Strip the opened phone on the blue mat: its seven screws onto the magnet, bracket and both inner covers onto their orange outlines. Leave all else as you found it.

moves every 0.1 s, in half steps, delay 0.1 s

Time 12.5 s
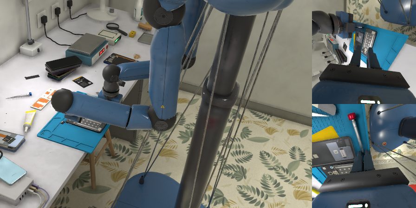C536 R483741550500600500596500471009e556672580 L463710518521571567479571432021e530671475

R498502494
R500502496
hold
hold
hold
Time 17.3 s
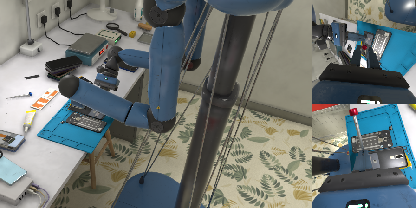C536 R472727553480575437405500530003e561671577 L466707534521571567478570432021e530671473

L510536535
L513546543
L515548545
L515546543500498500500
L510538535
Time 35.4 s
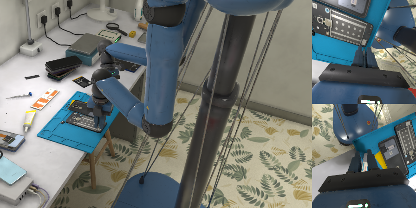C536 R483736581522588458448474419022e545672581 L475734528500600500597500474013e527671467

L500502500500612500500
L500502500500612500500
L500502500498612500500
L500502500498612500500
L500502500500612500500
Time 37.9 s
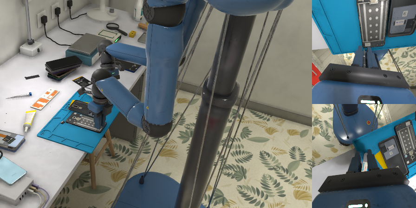C536 R483736581522588458448474419022e545672581 L475734528500600500559500581013e527671467

L500502500500502500487
hold
hold
hold
hold
hold
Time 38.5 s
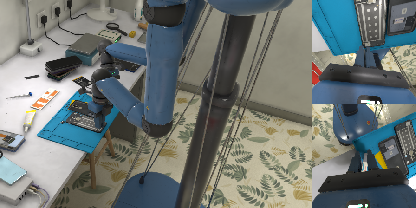C536 R483736581522588458448474419022e545672581 L475734528500600500560500580007e527671467

L500502500500492500500
L500502500500454500500
L500502500500414500500
L500502500500394500500
L500502500500390500500
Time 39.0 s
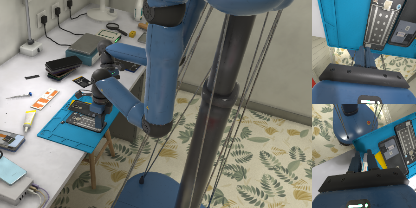C536 R483736581522588458448474419022e545672581 L475734528500600500520500598006e527671467

L500502500500390500500
L500502500500390500500
L500502500500390500500
L500502500500390500500
L500502500500388500500
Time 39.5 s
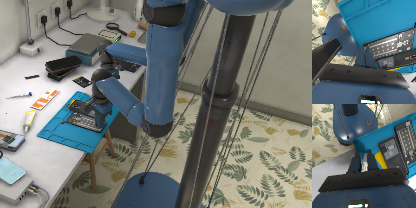C536 R483736581522588458448474419022e545672581 L475734528500600500426500567006e527671467

L500502500500388500500
L500502500500390498500
L500502500500390498500
L500502500500390500500
L500502500500390500500
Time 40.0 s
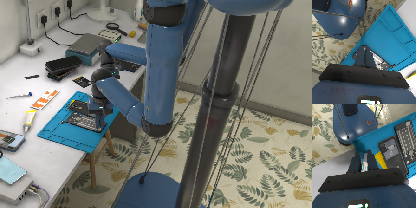C536 R483736581522588458448474419022e545672581 L475734528500600500405500469006e527671467

L500502500500390500500
L500502500500388500500
L500502500500388500500
L500502500500390500500
L500502500500390500500
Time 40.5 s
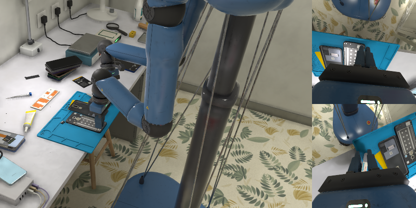C536 R483736581522588458448474419022e545672581 L475734528500600500479500402006e527671467

L500502500500390500500
L500502500500390500500
L500502500500388500500
L500502500500390500500
L500502500500390500500
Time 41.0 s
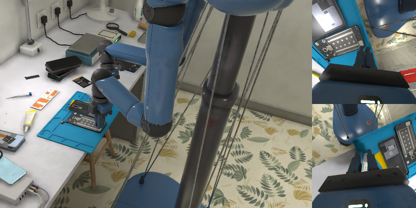C536 R483736581522588458448474419022e545672581 L475734528500600500574500433006e527671467

L500502500500390500500
L500502500500390502500
L500502500500388502500
L500502500500396500500
L500502500500436500500
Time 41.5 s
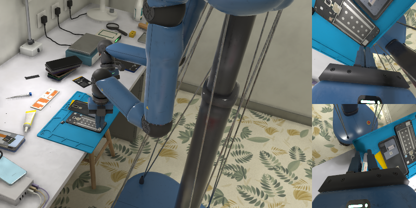C536 R483736581522588458448474419022e545672581 L475734528500600500596500529006e527671467

L500502500500478500500
hold
hold
L500502500500500500510
L500502500500500500506
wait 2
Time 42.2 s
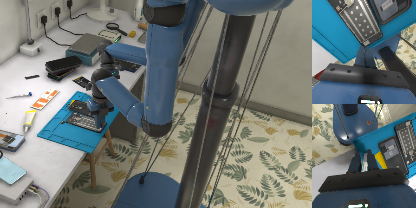C536 R483736581522588458448474419022e545672581 L475734528500600500588500547007e527671467

L500502500500526500500
L502502498500570500500
L502502498500600500500
L500502500500610500500
L500502500500612500500
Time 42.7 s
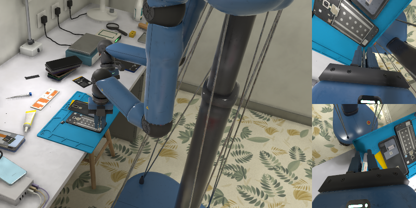C536 R483736581522588458448474419022e545672581 L475734528500600500600500505016e527671467

L500502500500612500500
L500502500500612500500
L500502500500612500500
L500502498500612500500
L500502498500610498500
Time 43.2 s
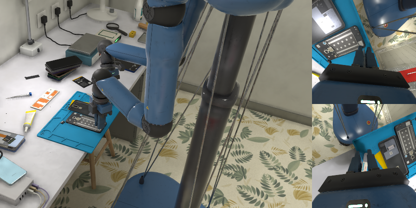C536 R483736581522588458448474419022e545672581 L475734528499600500545500411012e527671466

L500502500500612500500
L500502500500612500500
L500502500498612500500
L500502500500612500500
L500502500500612500500
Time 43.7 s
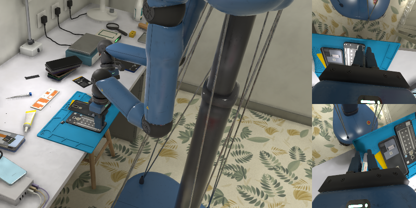C536 R483736581522588458448474419022e545672581 L475734528500600500455500411012e527671467

L500502498500612500500
L500502500500612500500
L502502500500610500500
L502502500500610500500
L500502500500612500500
